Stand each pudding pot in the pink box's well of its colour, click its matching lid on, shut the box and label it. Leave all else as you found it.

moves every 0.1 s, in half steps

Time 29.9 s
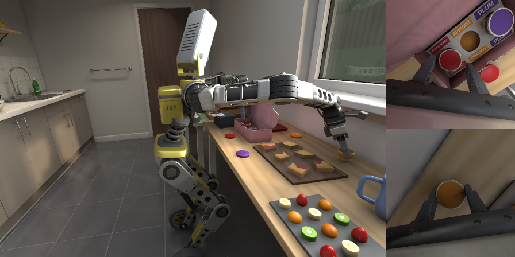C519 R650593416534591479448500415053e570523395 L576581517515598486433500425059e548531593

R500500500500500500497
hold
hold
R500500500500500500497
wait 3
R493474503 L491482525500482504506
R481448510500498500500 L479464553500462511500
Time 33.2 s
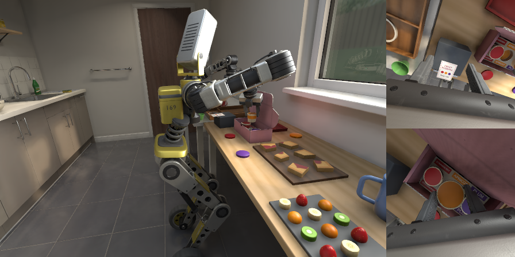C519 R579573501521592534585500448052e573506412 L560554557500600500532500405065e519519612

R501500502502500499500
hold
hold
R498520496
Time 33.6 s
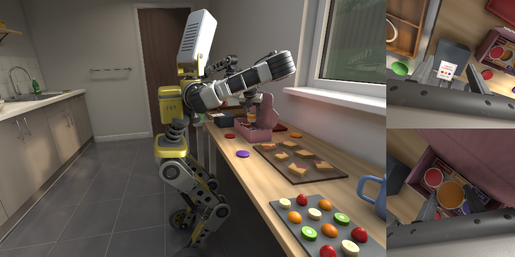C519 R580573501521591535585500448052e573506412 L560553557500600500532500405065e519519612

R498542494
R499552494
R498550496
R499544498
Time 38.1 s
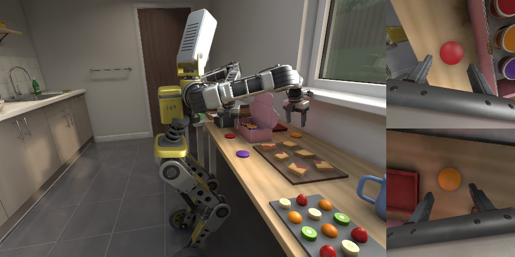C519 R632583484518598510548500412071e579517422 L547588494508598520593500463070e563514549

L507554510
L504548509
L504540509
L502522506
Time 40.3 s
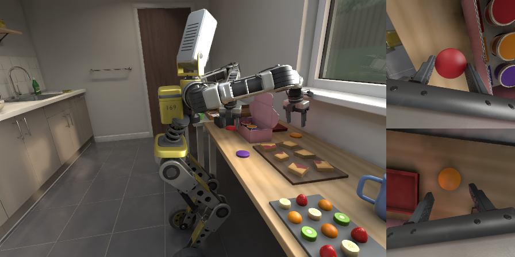C519 R632583484518598510548500412071e579517422 L550586497508598519592500462059e562514553

L530408520500506500500e477450543
L538416527500506500500
L554448540500508500500
L569486549501512502500
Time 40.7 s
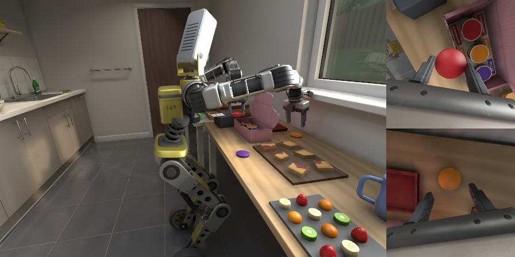C519 R632583484518598510548500412071e579517422 L561571505509598518590500456059e557506564

L571526550503512501500
L568548547502512499500
L559542542499512498500
L550524535499508498500
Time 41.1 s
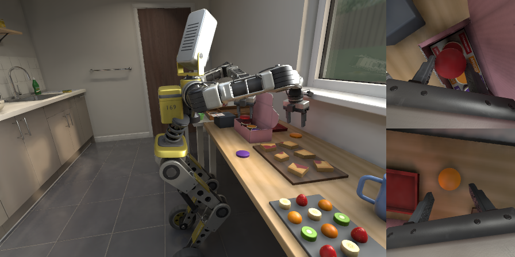C519 R632583484518598510548500412071e579517422 L575579515510598518586500449059e556513574

L528510521502504499500
hold
hold
hold
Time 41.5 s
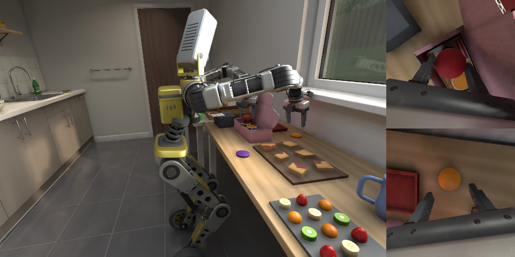C519 R632583484518598510548500412071e579517422 L577580517511598518585500448059e556514576

L497518499
L494534501
L494534501
L498524501
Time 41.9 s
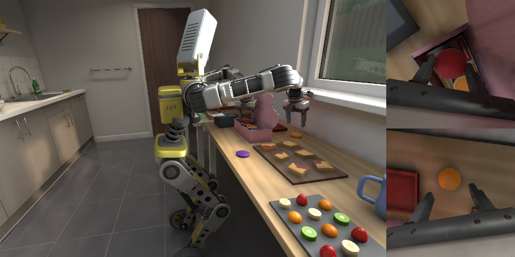C519 R632583484518598510548500412071e579517422 L576586517511598518585500448059e557517576

L500520500
L500516500498500501507
L500508500
hold
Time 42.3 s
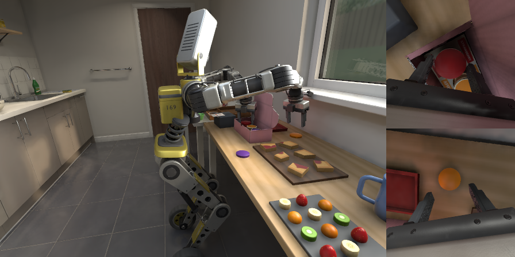C519 R632583484518598510548500412071e579517422 L576589517511598518585500448066e557519576

hold
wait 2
L502484506
L507472510500500500460
L506478508500500500460
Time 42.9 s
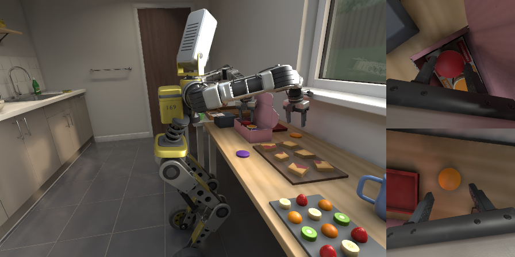C519 R632583484518598510548500412071e579517422 L577585518511598517585500448039e556517577

L502492504500500500462
L500500500
hold
hold
L500502500
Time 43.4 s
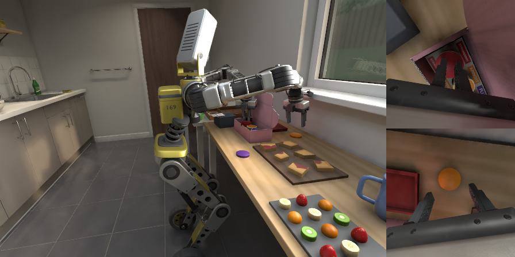C519 R632583484518598510548500412071e579517422 L577585518511598517585500448016e556517578

L500514500e502502495
L500526500e504506494
L501528502
L501532502
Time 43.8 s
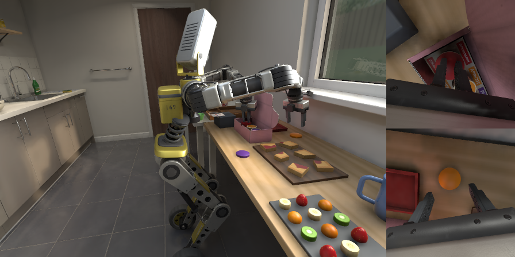C519 R632583484518598510548500412071e579517422 L577587518511598517585499447016e556517577

L501532502
L501526502
L501506502501500502500
L500486500
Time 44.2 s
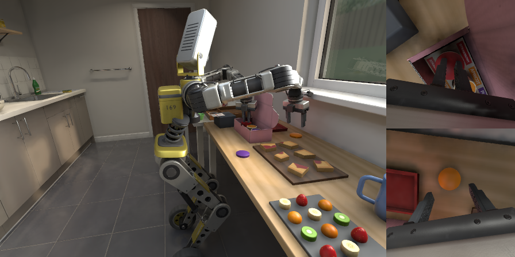C519 R632583484518598510548500412071e579517422 L577587518510598518585501447016e556517577

L500482500
hold
hold
hold
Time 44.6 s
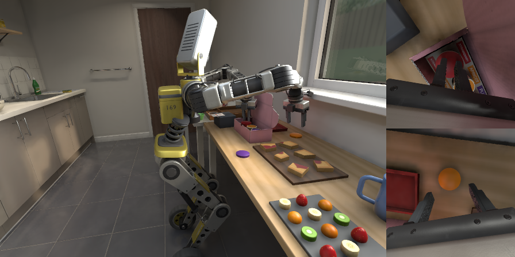C519 R632583484518598510548500412071e579517422 L577585518511598518585500447016e556516577

R506526504 L500482500
R510550509 L500468500
R510558509500498500500 L500476500
R509554507
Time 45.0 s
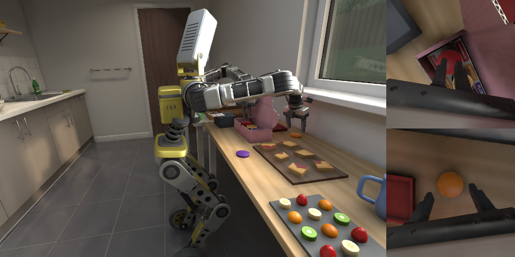C519 R634593486518598510548500412071e580522425 L577580518511598518585500447016e555514578

R509550505
R509542505
R505522502
R500506500
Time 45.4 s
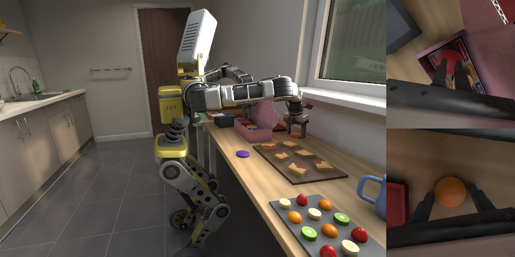C519 R636600487518598510548500412071e581527427 L577580518511598518585500448016e555514578

hold
R500500500500500500497
hold
R500500500500500500497
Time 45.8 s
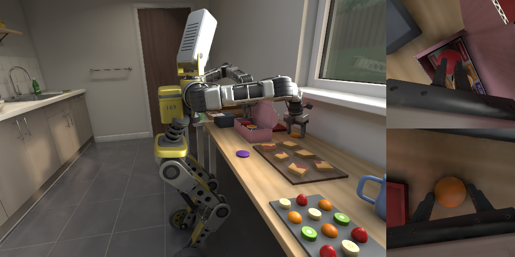C519 R636600487518598510548500412065e581527427 L577580518511598518585500448016e555514578

hold
R500500500500500500497
hold
R500500500500500500497
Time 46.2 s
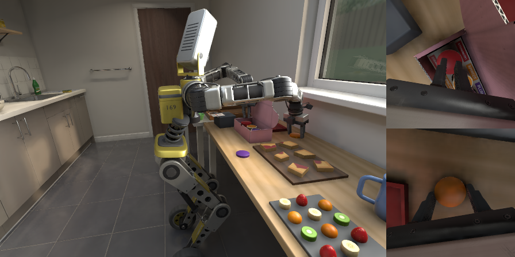C519 R636600487518598510548500413060e581527427 L577580518511598518585500448016e555514578

hold
R500500500500500500497
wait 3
R499470498 L482488523498500501540
R497438493 L460474550494500502540
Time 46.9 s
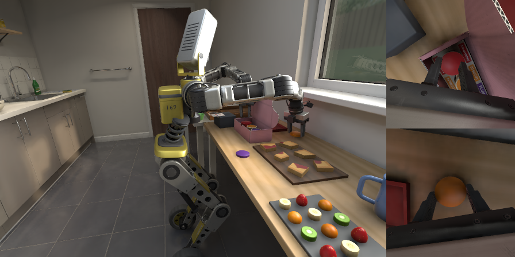C519 R636596486518598510548500412059e581526427 L574578522510598517585500447049e554514580

R491416480500498500500 L448460566492500506532
R485410465500496500500e482446458 L446450571490500507500
R477408457500494500500 L450440571490500507500
R469410457498494501500 L455434573491500508500e411492573
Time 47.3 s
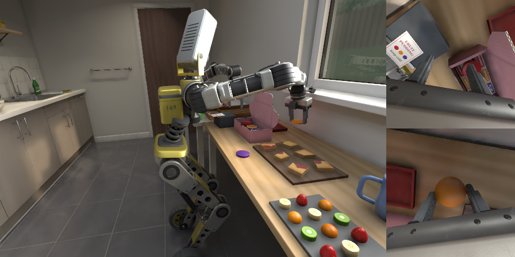C519 R631576478518598511551500414059e577515418 L563566537506599509585499447066e538512598

R460414456499494503500 L472434577489500509500e412500564
R451420458499492503500 L486438580489500509500e419512554
R441428460500492500500 L495452576492500508500e436516538
R429436461500490500500 L503468564495500504500e453516527
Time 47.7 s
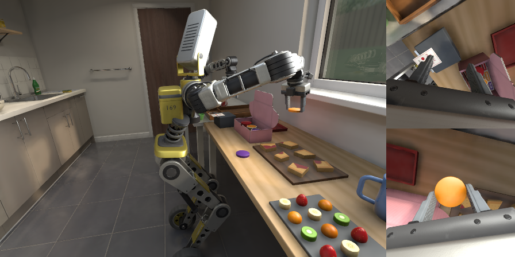C519 R619558469518598512556500417059e570507405 L560555554501600501585500447066e520514610

R418446466498488501500 L505484537497500503500
R410460473499488503500
R404476484499486503500
R398492496499484503500e466492462
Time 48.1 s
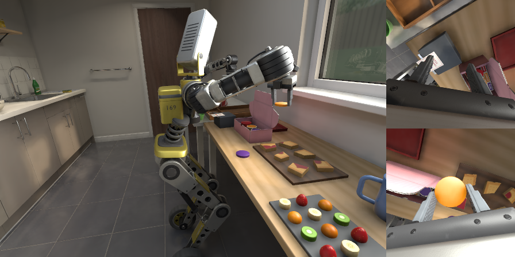C519 R599550464516598513565499424059e561504393 L560553557500600500585500447066e517515612

R400512516501482502500e478494479
R408530535501480502500e497498497
R427546553501480502500e518500523 L501500502
R446558567500482500500e534496544
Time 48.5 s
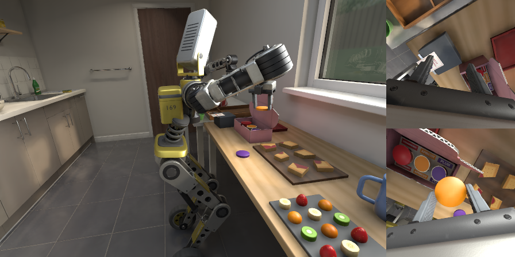C519 R581558473514598515575500434059e560502392 L560553557500600500585500447066e517515612

R467564575500482500500e545500564
R483566581501484502500e549504575
R497566584501486502500e549512584
R507562582502486499500e543518586
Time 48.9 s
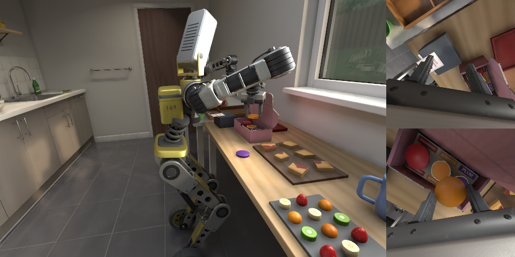C519 R578572491511598516583500444059e570503409 L560553557500600500585500447066e517515612

R511552571502488499500
R510540554502492499500
R506522530
R504506509500498500500
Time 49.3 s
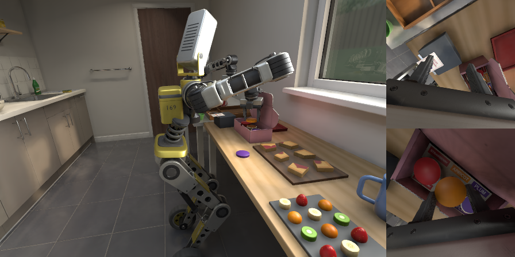C519 R579580501511598518585500448059e576507421 L560553557500600500585500447066e517515612

hold
R500500500
R500504500
R499518498
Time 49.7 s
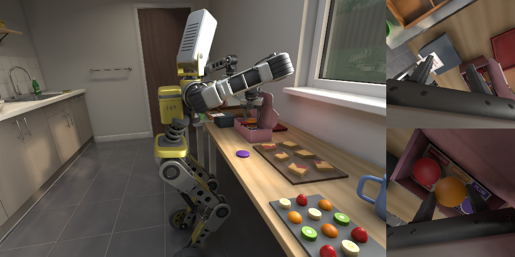C519 R579580500511598517586500448059e576507421 L560553557500600500585500447066e517515612

R500534496
R501534497
R499526498
R499520498
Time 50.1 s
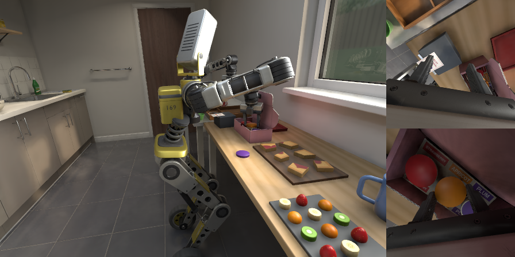C519 R579587500511598517586500448059e577511422 L560553557500600500585500447066e517515612

R500516500500500500507
R500510500
hold
R500500500
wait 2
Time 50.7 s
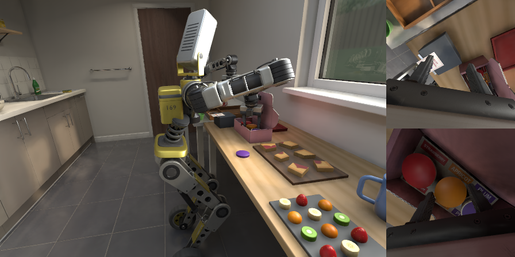C519 R579589500511598517586500448066e577512422 L560553557500600500585500447066e517515612

R505482507
R507466512500500500460
R504476509500500500460
R501492502500500500467
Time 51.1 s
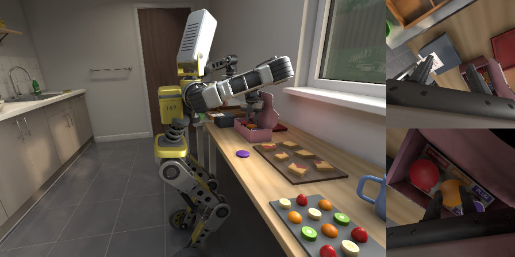C519 R580584501511598517586500448026e577510423 L560553557500600500585500447066e517515612

R502500499
hold
hold
R500502500
R500514500
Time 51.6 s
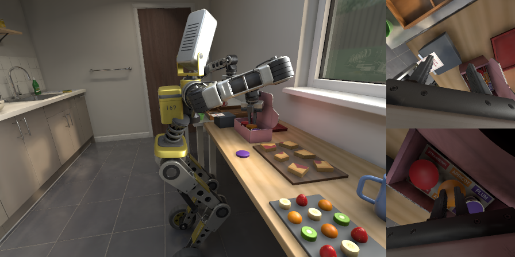C519 R580584501511598517586500448016e577510423 L560553557500600500585500447066e517515612

R500526500
R501528502e504508509
R501530502e504508509
R501530502
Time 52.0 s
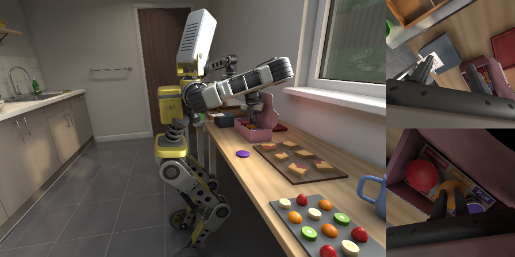C519 R580587502511598518586499448016e577511423 L560553557500600500585500447066e517515612

R500526500
R500506500
R499486498
R499482498
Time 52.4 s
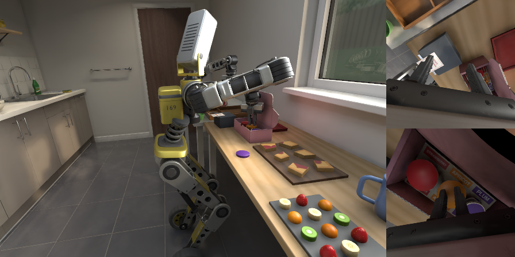C519 R580586502510598517586500448016e577511423 L560554557500600500585500448066e517516612

hold
R500496500
hold
hold
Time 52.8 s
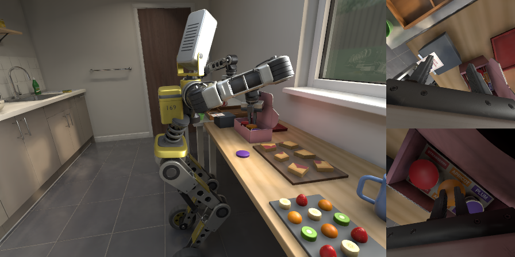C519 R580584501511598517586500448016e577510423 L560553557500600500585500447066e517515612

hold
R500482500
R500468500
R500478500
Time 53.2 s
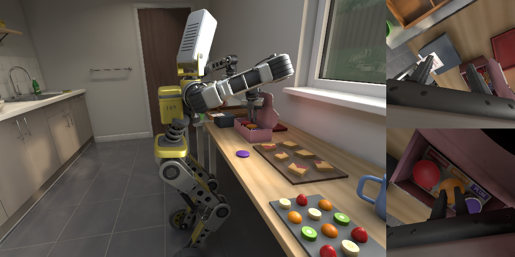C519 R580580501511598518586500448016e576508422 L560553557500600500585500447066e517515612

R500494500
hold
hold
B496500500
B485500500
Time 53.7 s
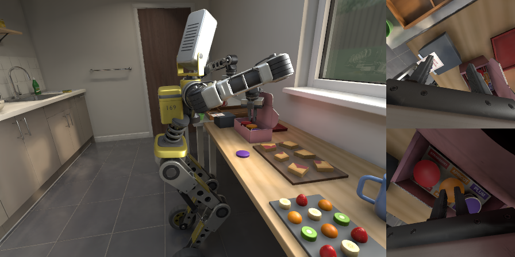C519 R580580501510598517586500448016e575508422 L560553557500600500585500447066e517515612

B469500500
B456500500
B448500500
B446500500
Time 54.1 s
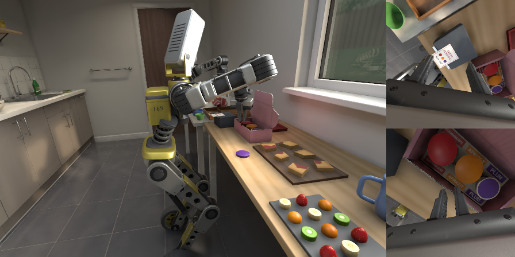C519 R562580499510598517586500448016e558508419 L542553554500600500585500447066e499515609

B451500500
B461500501
B474500501
hold
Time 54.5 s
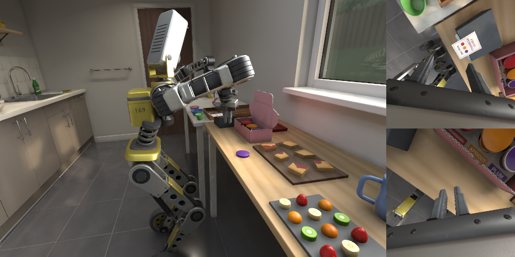C519 R544580496511598518586500449016e540508417 L524553552500600500585500448066e481515607

hold
hold
hold
L497500499
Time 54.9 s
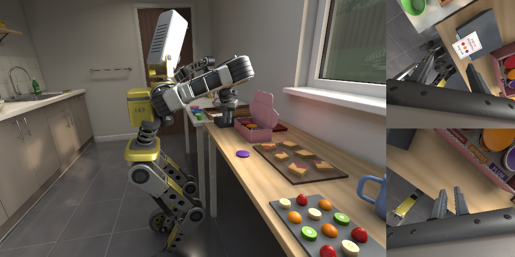C519 R545580496511598517586500449016e541508417 L524553552500600500585500448066e481515607

hold
hold
hold
R502502473499522503540
R503504442498546505540
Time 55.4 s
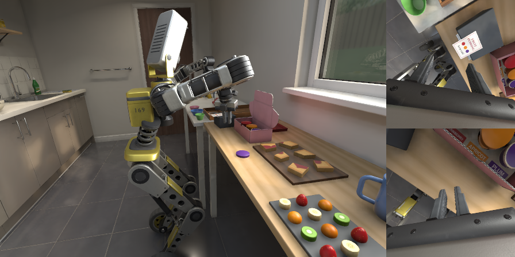C519 R545580494511598516582500443030e540508415 L524554552500600500585500448066e481515607

R505504420496564506540
R505504409495574504500
R506504406495576504500e470486441
R506504406496578502500e468488440
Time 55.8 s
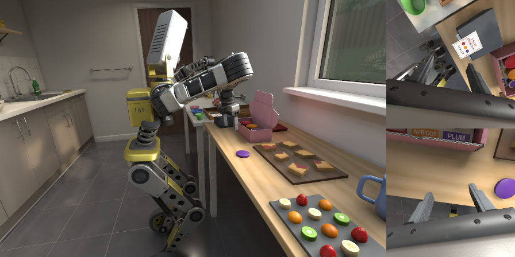C519 R546581475514599507541501409070e535506402 L524554552500600500585500448066e481516607

R505504404496578500500e466494441
R505506404497578497500e463500440
R505506404498578494500e461506440
R505504409498574494500e460508441
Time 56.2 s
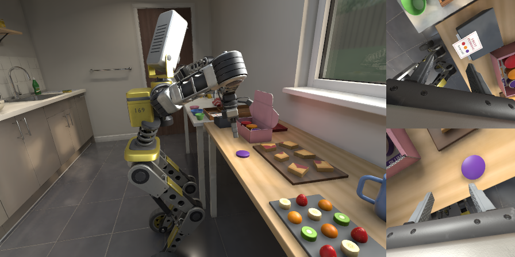C519 R547582453517599496482499402070e526506388 L524554552500600500585500448066e481516607

R504502422499564494500e464510452
R503502442499548494500
R502502469498526496500
R500502489
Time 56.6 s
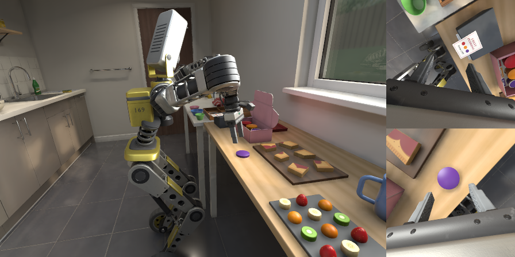C519 R548583440518598490448500415070e520508379 L524553552500600500585500448066e481515607

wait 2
R501500502500500500500
hold
R504512500
R513536499e516532502
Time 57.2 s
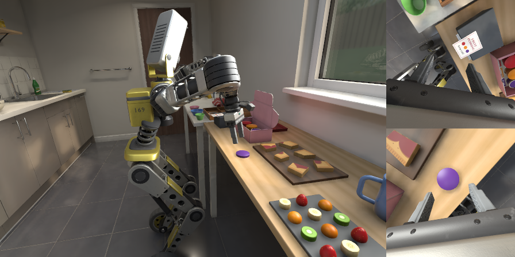C519 R548584440518598489448500415070e521508380 L524553552500600500585500448066e481515607

R519554498
R517556499
R512550497e514536503
R509546496e510538498
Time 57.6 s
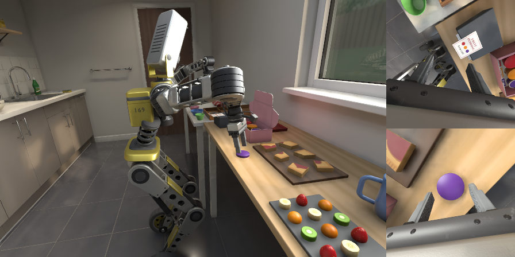C519 R551596440518598489448500415070e525517380 L524554552500600500585500448066e481516607

R507532497e507524501
R504514498e504512498
Re500502500
hold
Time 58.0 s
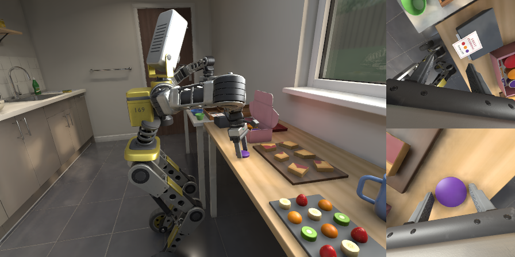C519 R553600439518598489448500415070e526520380 L524554552500600500585500448066e481515607

R500498500500500500497
R500498500
R500500500500500500497
hold
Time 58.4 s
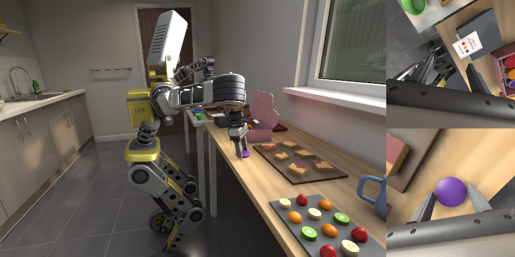C519 R553600439518598489448500415064e526520380 L524553552500600500585500448066e481516607

R500500500500500500497
hold
R500500500500500500497
hold
R500500500500500500497
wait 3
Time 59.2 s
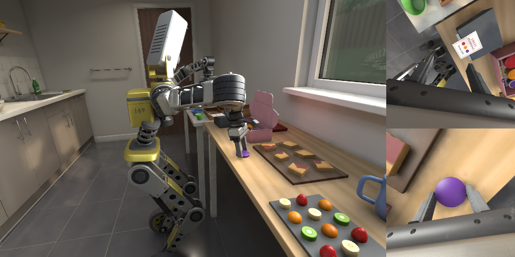C519 R553600439518598489448500415059e526520380 L524554552500600500585500448066e481516607

R502470506
R510440518500502500500
R526430541500504500500
R541432561500508500500
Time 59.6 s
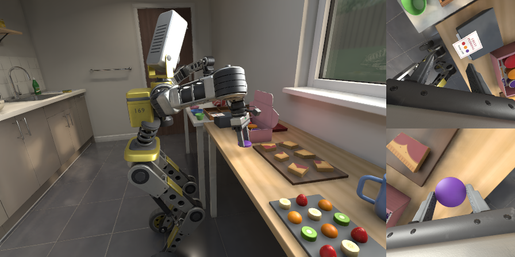C519 R557587446518598489446500416059e527515383 L524553552500600500585500448066e481516607

R549440575500508500500
R552448580500508500500
R556460585500510500500
R557474589500510500500e537484597
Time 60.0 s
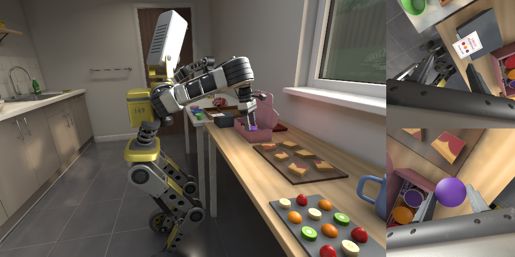C519 R569577464516598487440500420059e536509401 L524553552500600500585500448066e481516607

R557492589500510500500
R558506586500510500500
R551516574499508498500
R538518558501506497500
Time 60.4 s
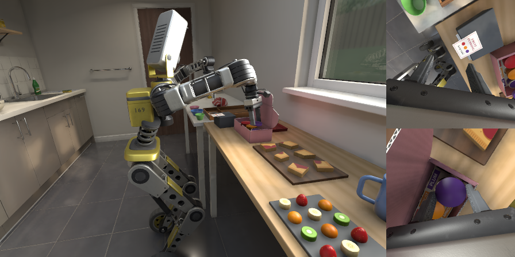C519 R580578482515598486434499425059e542511423 L524554552500600500585500448066e481515607

R522512532
R508506509
hold
hold
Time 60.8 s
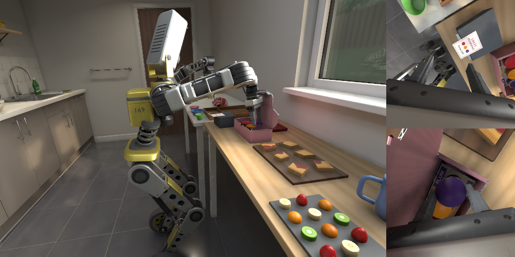C519 R582579485515598486434500425059e543513428 L524554552500600500585500448066e481515607

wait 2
R501500497
hold
R502500499
hold
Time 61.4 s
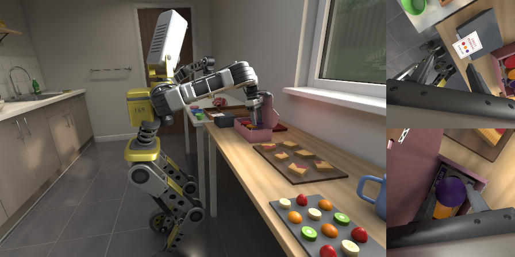C519 R582579484516598486434500425059e543513427 L524554552500600500585500448066e481515607

hold
hold
R497518499
R495534498
R495534498
